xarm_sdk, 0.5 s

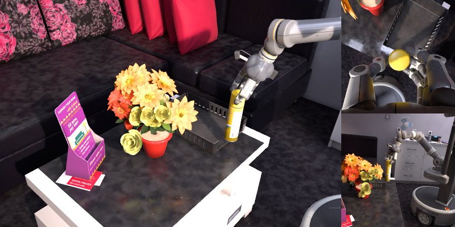R 376 524 716, 16 35 -92, 93 -37 2, 50, tips 0 -35 176, 30 27 178, 0 38 179, -30 24 177. Camera -694 863 1325, 84 -6 -54, -5 -100 3
arm.set_servo_cartesian([376.1, 524.1, 716.4, 178.5, -22.3, 69.0])
arm.set_gripper_position(279)
arm.move_thumb(0.0, -35.1, 175.6)
arm.move_index(30.3, 26.9, 177.8)
arm.move_middle(0.0, 38.1, 178.6)
arm.move_ring(-30.3, 23.6, 177.4)

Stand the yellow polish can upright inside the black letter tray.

arm.set_servo_cartesian([483.2, 510.3, 702.5, 177.7, -21.5, 56.7])
arm.set_gripper_position(194)
arm.move_thumb(0.0, -9.2, 166.6)
arm.move_index(30.3, 13.7, 173.8)
arm.move_middle(0.0, 19.8, 174.4)
arm.move_ring(-30.3, 12.6, 173.4)
